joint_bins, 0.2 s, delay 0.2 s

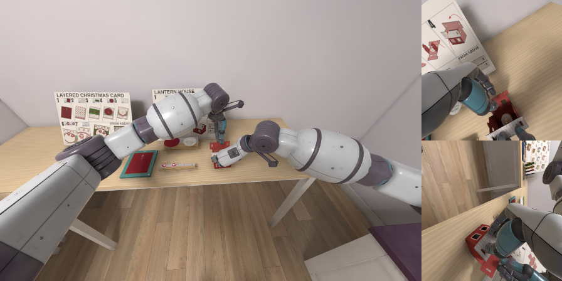R joints 85 54 -68 122 66 -52 -61, 670 -94 81, 68 3 -73, -30 93 -23, 24, tips 22 35 153, 30 80 155, 6 80 154. L joints 98 18 -69 88 55 -92 66, 774 -84 101, -34 -8 -94, -94 -2 34, 11, tips 22 -41 153, 30 -76 154, 6 -69 151. Torso joints 416. Base. Head -3 41. Camera 227 -4 576, 75 -4 -66, -5 -100 0

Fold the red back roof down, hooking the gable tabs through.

128 128 128 128 128 128 128 52 128 128 128 128 128 128 128 128 128 127 129 130 134 132 121 133 24 128 128 128 128 128 128 128 126 129 128 128 128 128 128 128
